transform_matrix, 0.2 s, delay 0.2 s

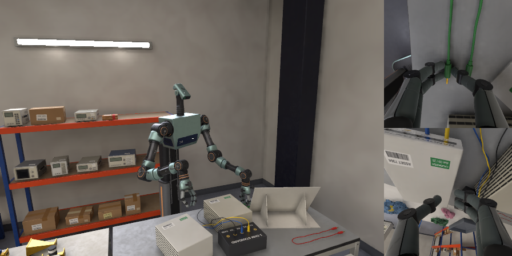R 492 -371 229, 39 -12 -91, 3 99 -12, 24, tips 0 -21 145, 12 20 146, -12 20 146. L 545 189 17, 1 0 -100, 92 -38 1, 11, tips 0 14 146, 12 -14 147, -12 -14 147. Base. Camera 1367 -1266 939, -67 71 -19, 73 68 -2
right matrix: -0.921 0.028 0.388 0.492 -0.021 0.992 -0.122 -0.371 -0.388 -0.121 -0.914 0.229; gripper: 0.024; thumb: 0.000 -0.021 0.145; index: 0.012 0.020 0.146; middle: -0.012 0.020 0.146
left matrix: 0.383 0.924 0.006 0.545 0.924 -0.383 -0.001 0.189 0.002 0.006 -1.000 0.017; gripper: 0.011; thumb: 0.000 0.014 0.146; index: 0.012 -0.014 0.147; middle: -0.012 -0.014 0.147
base: 0.000 0.000 0.000

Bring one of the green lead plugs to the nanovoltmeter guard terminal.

right matrix: -0.921 0.028 0.388 0.492 -0.021 0.992 -0.122 -0.371 -0.389 -0.120 -0.913 0.229
left matrix: 0.384 0.923 0.001 0.543 0.923 -0.384 -0.001 0.189 0.000 0.001 -1.000 0.014; gripper: 0.000; thumb: 0.000 -0.001 0.139; index: 0.012 -0.002 0.142; middle: -0.012 -0.003 0.142
